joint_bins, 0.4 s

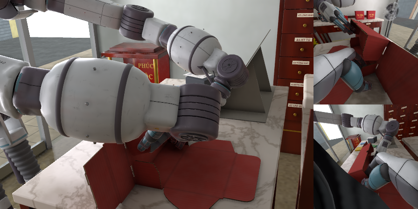R joints 81 23 -75 42 123 -102 -53, 708 -143 127, -68 4 -73, 5 100 0, 0, tips 23 47 153, 29 63 154, 5 64 154. L joints 81 21 -88 45 122 -87 -65, 710 99 32, -49 8 -87, 8 100 5, 52, tips 21 -22 153, 30 -93 155, 6 -96 154. Torso joints 550. Base. Camera 1013 -736 482, -39 85 -36, 92 40 -6

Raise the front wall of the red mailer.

127 128 128 129 127 129 128 0 127 129 128 128 129 129 128 128 128 129 128 129 127 128 129 128 135 128 130 128 128 126 128 129 129 128 128 128 128 128
